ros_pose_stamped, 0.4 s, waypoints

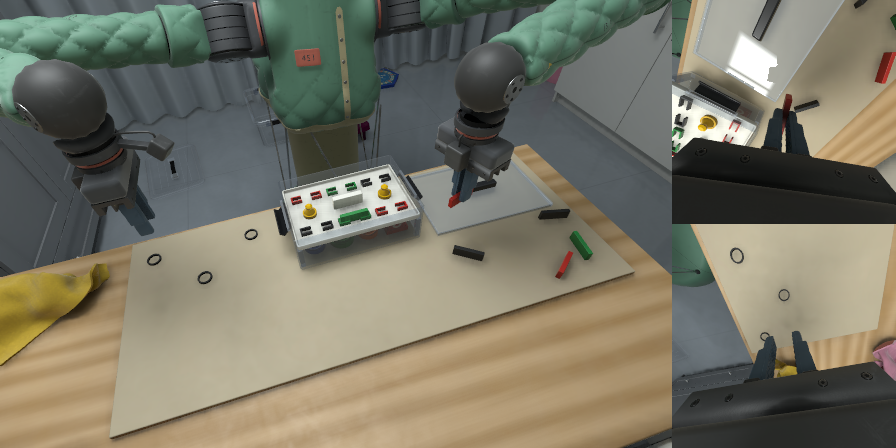R 671 -381 182, 0 0 -100, 100 9 0, 24. L 693 148 128, 0 0 -100, 91 41 0, 7. Camera 1120 -128 587, -66 7 -74, 19 98 -8
right_pose: {position: {x: 0.6708, y: -0.3813, z: 0.1817}, orientation: {x: 0.676, y: 0.737, z: 0.000, w: 0.001}}
right_gripper: {position: 0.0238}
left_pose: {position: {x: 0.6925, y: 0.1478, z: 0.1281}, orientation: {x: -0.543, y: -0.840, z: -0.003, w: 0.000}}
left_gripper: {position: 0.0068}

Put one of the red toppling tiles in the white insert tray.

right_pose: {position: {x: 0.6709, y: -0.3814, z: 0.1821}, orientation: {x: 0.676, y: 0.737, z: -0.001, w: 0.000}}
left_pose: {position: {x: 0.6565, y: 0.0574, z: 0.1385}, orientation: {x: -0.655, y: -0.755, z: -0.001, w: -0.001}}
left_gripper: {position: 0.0000}
